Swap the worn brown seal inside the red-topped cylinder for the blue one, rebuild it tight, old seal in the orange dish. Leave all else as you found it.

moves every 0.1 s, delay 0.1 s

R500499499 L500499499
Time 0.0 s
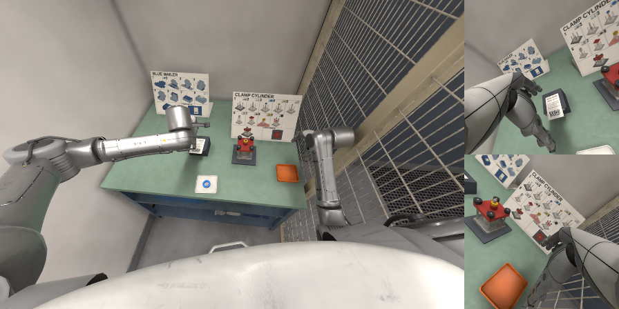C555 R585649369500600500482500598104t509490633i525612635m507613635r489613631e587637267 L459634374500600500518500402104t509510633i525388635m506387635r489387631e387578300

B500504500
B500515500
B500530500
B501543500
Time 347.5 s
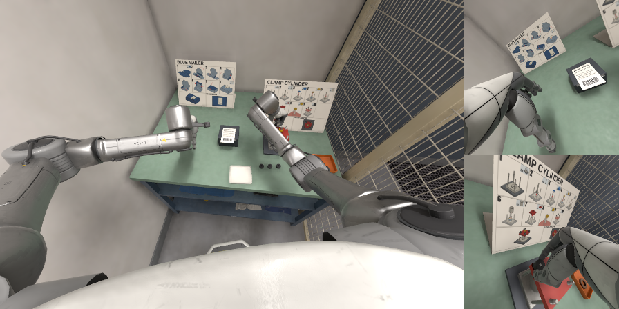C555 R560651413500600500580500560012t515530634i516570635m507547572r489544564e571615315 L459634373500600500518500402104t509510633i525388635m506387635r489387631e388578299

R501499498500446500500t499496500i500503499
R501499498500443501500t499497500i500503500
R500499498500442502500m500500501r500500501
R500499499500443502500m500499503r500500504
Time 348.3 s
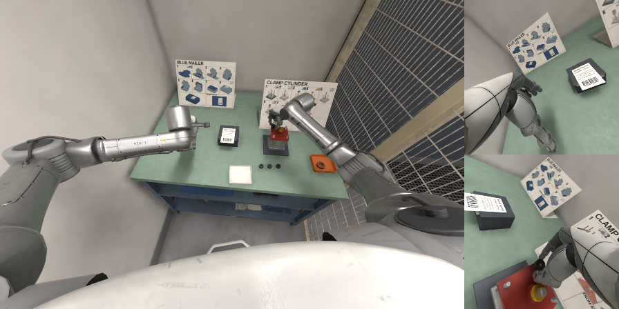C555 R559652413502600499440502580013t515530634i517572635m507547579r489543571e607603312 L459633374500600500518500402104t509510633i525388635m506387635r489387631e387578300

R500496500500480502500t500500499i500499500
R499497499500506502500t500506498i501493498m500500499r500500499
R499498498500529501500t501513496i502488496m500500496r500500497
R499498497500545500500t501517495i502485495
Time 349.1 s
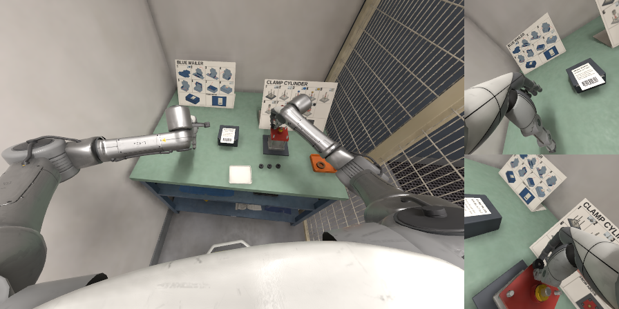C555 R560651413499600499480501598009t516533634i517569635m507547575r489544567e603609309 L458633373500600500518500402104t509510633i525388635m506387635r489387631e387578300

R498498500501558499500t501515496m500500497r500501497
R498497500501558498500t501515496m500500497r500501497
R498497500500551498500t501508498i501493498m500500499r500500499
R498497500500540498500t500501500i500501500m500500502r500499502
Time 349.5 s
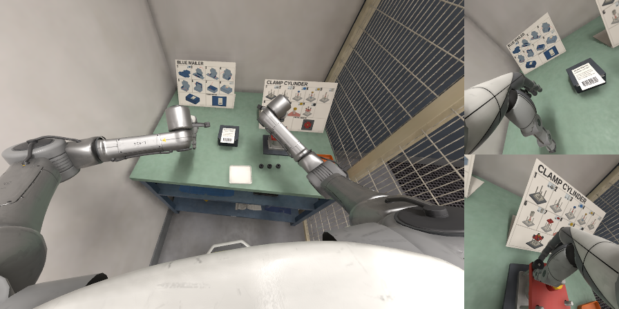C555 R560651413498600500559501581010t515532634i517568635m507547571r489545563e581617312 L459633374500600500518500402104t509510633i525388635m506387635r489387631e387578300

Rt500501499
R498498499500495498500t500500499i500501500
R500499499500471499500i500501500e528504490
R501499498500455500500t500499500i500501500
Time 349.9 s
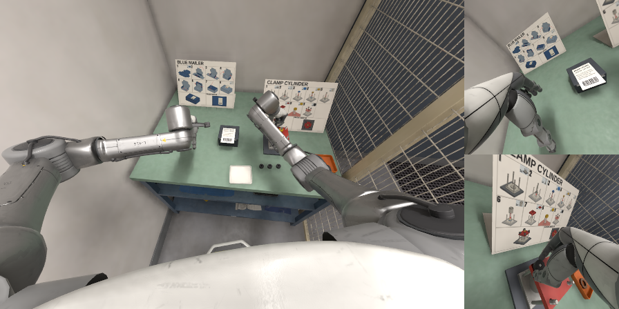C555 R560651413500600500580500560012t515530634i517570635m507547573r489544565e572615315 L459634373500600500518500402104t509510633i525388635m506387635r489387631e388578299

R501499498500446500500i500501500
R501499498500443501500t500499500e554490487
R500499498500442501500
R501498499500442501500t500499500i500501500m500500502r500500502
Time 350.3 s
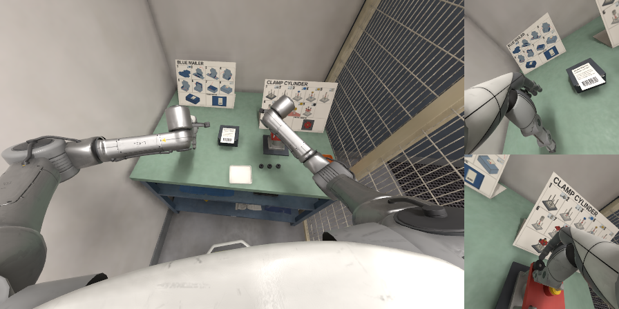C555 R559651413501600499520500598014t515529634i517571635m507547573r489544565e592615309 L459633374500600500518500402104t509510633i525388635m506387635r489387631e387578300

R501498499500443502500t500502501i499499501m500500507r500500507
R501497499499444502500t500503501i499497501r500500506
R501497499499450502500t501504500i500495500
R500496500500461503500t500502500
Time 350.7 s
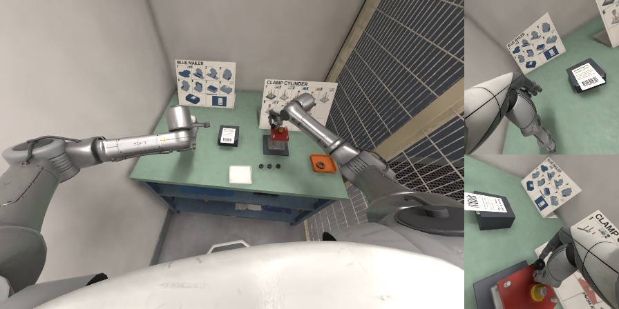C555 R560652413502600499440502580013t515530634i516571636m507547579r489543571e609601313 L459633374500600500518500402104t509510633i525388635m506387635r489387631e387578300

Rt501508498i502490497m499500499r500500499
R499497499500505501500t501515496i502484495m500500496r500500497
R500498498499528500500t501516495r500500497
R499497497500545500500t501514496i502488496m500500497r500500497e495528480
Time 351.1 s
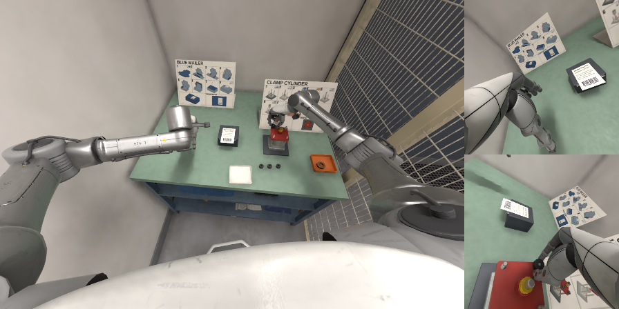C555 R560651413501600500419501559010t515531634i517568635m507547578r489544570e609595316 L459634373500600500518500402104t509510633i525388635m506387635r489387631e387578299

R498497498501555500500t501514496i502486496m500500497r500500497
R498497498501558500500t501516496i503483495m500500497r500500497
R498497499501558500500t501516495i503482494m500500497r500500497
R497497500501557499500t502516495m500500497r500501497
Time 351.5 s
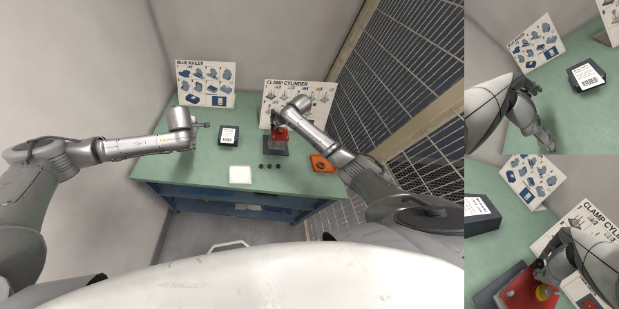C555 R560651413499600498490501599009t516533634i517569636m507548573r489544565e600611308 L458633373500600500518500402104t509510633i525388635m506387635r489387631e387578300

R497497500501557498500t501517495m500500497r500501497
R498497500501558498500t502517495i502484495m500500497r500501497
R498497500501551498500t501509498i501492498m500500499r500500499
R498496500500540498500t500501500i500501500m500500502r500499502e457489523
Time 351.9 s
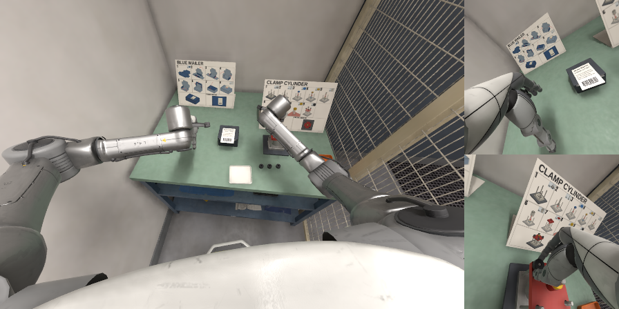C555 R560652413498600499559502581010t515531634i517567635m507548570r489545562e582616312 L459633374500600500518500402104t509510633i525388635m506387635r489387631e387578300

R498496500500526498500t500500499e472488518
R499497499500512498500t500499500i500501500
R500498498500504499500
Rt500499500i500501500
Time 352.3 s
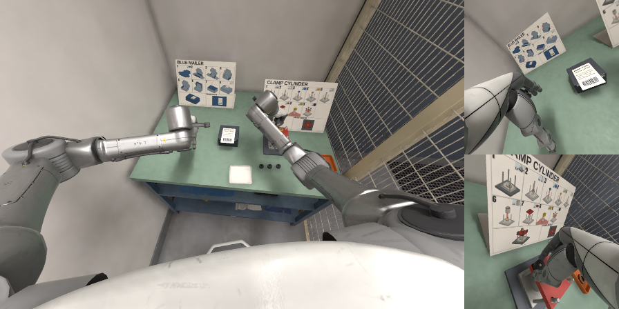C555 R560651413500600500586500551012t515530634i517570636m507548572r489544564e571613317 L459634373500600500518500402104t509510633i525388635m506387635r489387631e388578299

Rt499497500i500503500
hold
Rm500500502r500500503
R500499499500494500500m500501504r500500505
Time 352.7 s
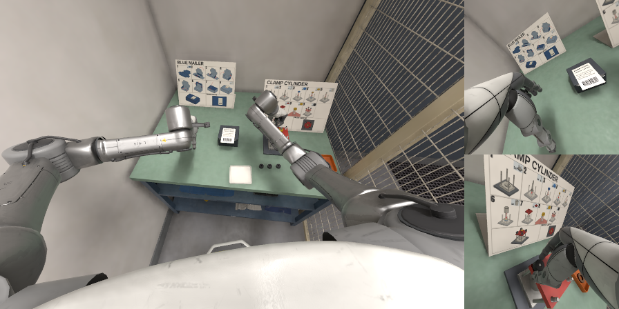C555 R560651413500600500586500550017t515527634i517573636m507548572r489544564e570613317 L459634374500600500518500402104t509510633i525388635m506387635r489387631e388578300

R500499499500483500500i500501500r500500505
R501499499500469500500m499500502r500500504
R500499498500456501500m499500502
R501499498500448501500i499500500m500500502e552499483
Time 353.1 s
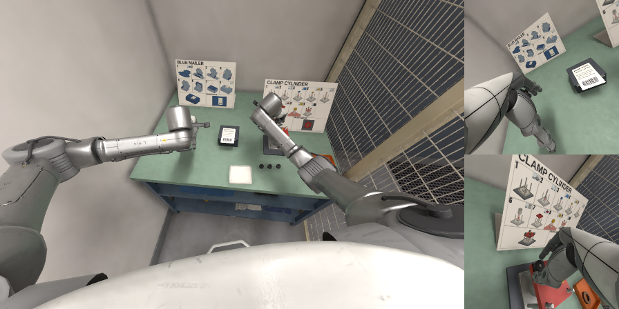C555 R560651413501600499566500575018t515527634i517574636m507548576r489544570e577615314 L459634373500600500518500402104t509510633i525388635m506387635r489387631e388578300

R501499498500445501500m500500502r500500501
R500499499500444501500m500500502
R500498499500444502500m500500502
R500497499500445502500t501504500i500495500m500499502
